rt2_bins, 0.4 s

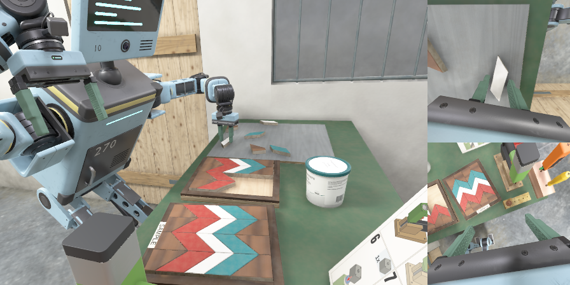R 399 -332 331, 33 -8 -94, -1 -100 8, 110. L 393 364 36, -1 0 -100, -100 9 1, 38. Base. Camera 826 -625 444, -42 83 -36, 90 42 -7

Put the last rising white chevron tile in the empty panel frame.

0 128 128 128 128 128 128 0 128 128 127 128 128 128 202 128 128 128
